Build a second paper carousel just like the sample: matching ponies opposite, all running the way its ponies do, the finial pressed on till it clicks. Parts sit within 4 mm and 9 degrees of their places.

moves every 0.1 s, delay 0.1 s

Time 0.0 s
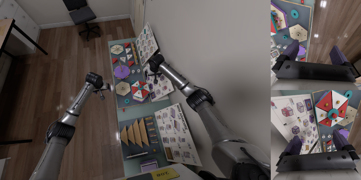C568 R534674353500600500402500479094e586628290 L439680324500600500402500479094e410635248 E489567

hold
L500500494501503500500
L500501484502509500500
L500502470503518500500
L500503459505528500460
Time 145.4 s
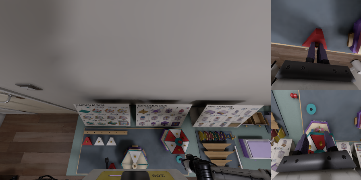C568 R588693203500600500403500474048e651594206 L457734174500600500600500499010e394637184 E500569

L500483500500499500500
L501474500500494500500
L502465501500488500500
L505454502500481500500
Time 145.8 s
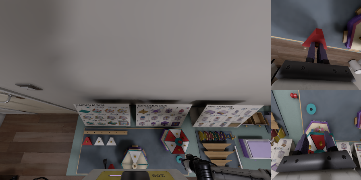C568 R588693203500600500403500474048e650594206 L457725174500600500600500506010e391634183 E500569

L509447505500476500500
L516444507500471500500
L522445510501467500500
L529449513501462501500
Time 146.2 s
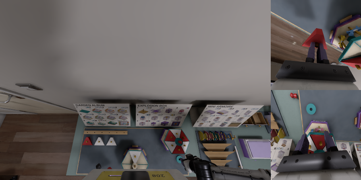C568 R588693203500600500403500474048e651594206 L464699177500600500588500548010e386626174 E500569

L535454515500459501500
L541461518500457500500
L545467520500456500500
L549475522500457500500
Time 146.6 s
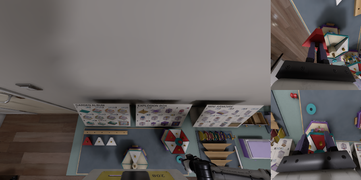C568 R588693203500600500403500474048e651594206 L478683183500600500550500587010e396629164 E500569

L553482523500458500500
L555491525500461501500
L555500525500465501500
L553511524501469500500
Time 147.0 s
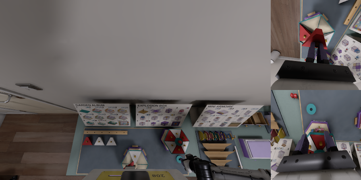C569 R588693203500600500403500474048e650594206 L500677193500600499491501600010e426635152 E500569

L547521521501473499500
L533529514501479499500
L518532508500485500500
L505528502500492500500
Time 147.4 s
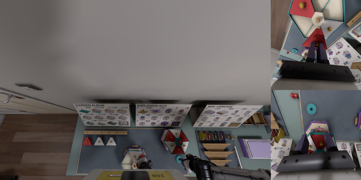C568 R588693203500600500403500474048e650594206 L518689201499600499453500589010e453637152 E500569

L498521499
L496514498
L497510499
L499506500
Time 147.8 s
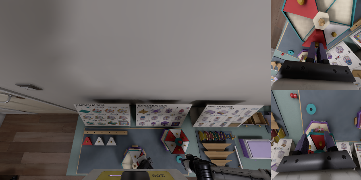C569 R588693203500600500403500474048e651594206 L517695201500600500451500587010e452638153 E500569

L500504499
hold
L500500500
hold
hold
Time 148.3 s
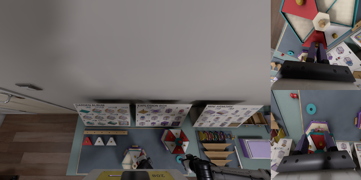C568 R588693203500600500403500474048e651594206 L517696201500600500452500588010e452638153 E500569

hold
L498502499
L497504498500500499500
L498505498
L499504500
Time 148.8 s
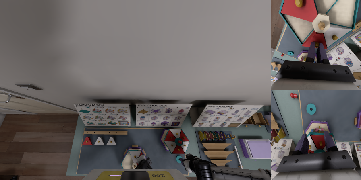C568 R588693203500600500403500474048e651594206 L517698200501600500452501588010e451638153 E500569

L500504500
L500504500
L500504500
hold
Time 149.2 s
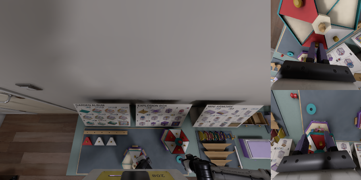C568 R588693203500600500403500474048e651594206 L517699200501600500452501588010e451638154 E500569

L500501500
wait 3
L500500500500500500518
hold
hold
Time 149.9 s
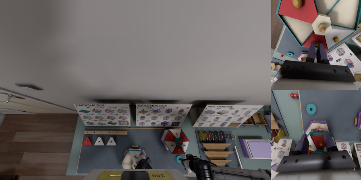C568 R588693203500600500403500474048e651594206 L517700200501600500452501588010e451639154 E500569

hold
hold
hold
L500498500
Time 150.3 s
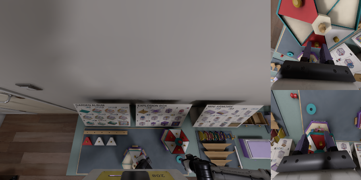C568 R588693203500600500403500474048e651594206 L517700200501600500452501588028e451639154 E500569

L500495500
L499488500500499500500
L497480501500496500500
L487475503500492500500
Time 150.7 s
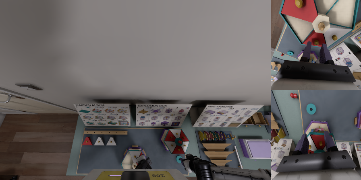C568 R588693203500600500403500474048e651594206 L516696201501600500451501587028e451638153 E500569

L473474507500489500500
L458485510500485501504
L448501513500481501500
L443516514500477500500
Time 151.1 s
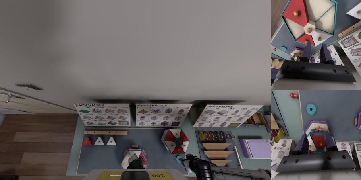C569 R588693203500600500403500474048e651594206 L503688204501600500435501576028e446634148 E500569

L444524513500474500500
L447529513500472501500
L449533513500472501500
L450536512500473501500
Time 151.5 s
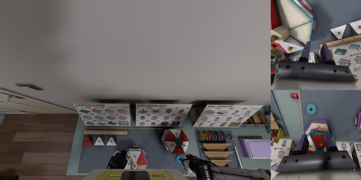C569 R588693203500600500403500474048e651594206 L479699210500600500411501545032e436631144 E500569

L452538511500475500500
L456539511500479500500
L460540511501483501500
L469536508501487501500
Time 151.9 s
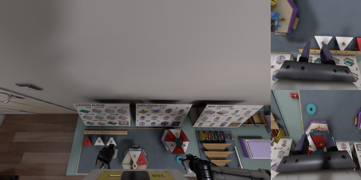C569 R588693203500600500403500474048e651594206 L459716215500600499401500511032e432632146 E500569

L481528504500491500500
L491518502500495500500
L497510501
L499504500
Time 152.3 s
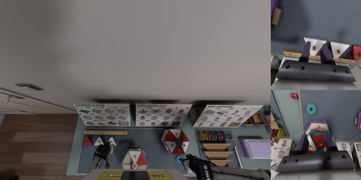C568 R588693203500600500403500474048e651594206 L451727216500600500400500499032e431635151 E500569

L500501500
hold
hold
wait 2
L500502507
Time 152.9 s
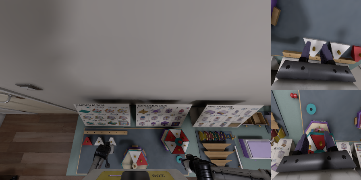C568 R588693203500600500403500474048e651594206 L451727216500600500400500500032e431636151 E500569

L501505513
L501510514
L501514510
L500513505
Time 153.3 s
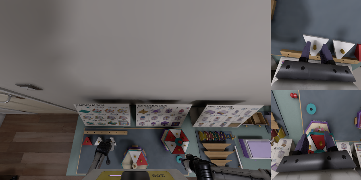C568 R588693203500600500403500474048e651594206 L452730221500600500400500500032e432638155 E500569

L500510502
L500506500
L500504500
hold
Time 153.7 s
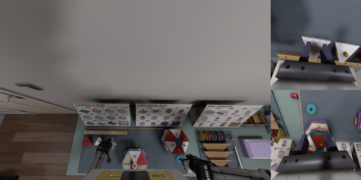C569 R588693203500600500403500474048e651594206 L452734222500600500400500500032e433640158 E500569

hold
L500500500500500500468
hold
hold
hold
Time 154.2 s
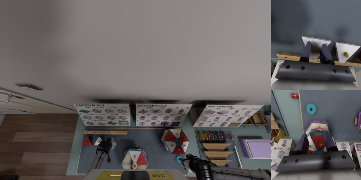C568 R588693203500600500403500474048e651594206 L452735222500600500400500500020e433641158 E500569

hold
hold
hold
hold
L500498500
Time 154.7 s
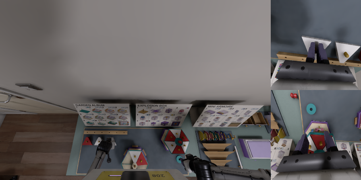C568 R588693203500600500403500474048e651594206 L452735222500600500400500500010e433641158 E500569

L500494500
L500489499
L500483499500501500500
L502472498500505500500
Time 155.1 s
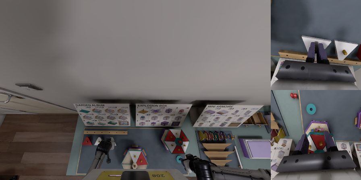C568 R588693203500600500403500474048e651594206 L452730222500600500400500500010e432639156 E500569

L505461495500511500500
L510452487500517500500
L518447479500523500500
L525448471500529500500
